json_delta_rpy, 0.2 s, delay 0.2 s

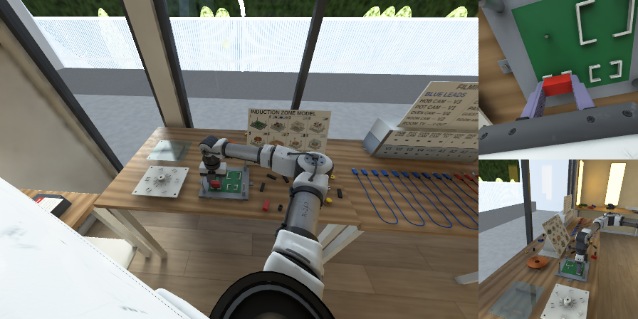R 624 344 38, 0 0 -100, 37 -93 0, 41. Base. Camera 244 36 633, 66 32 -68, 44 -90 0

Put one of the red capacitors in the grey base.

{"arm": {"position": {"x": 0.7, "y": -0.1, "z": 3.0}, "grip": 0.28}}
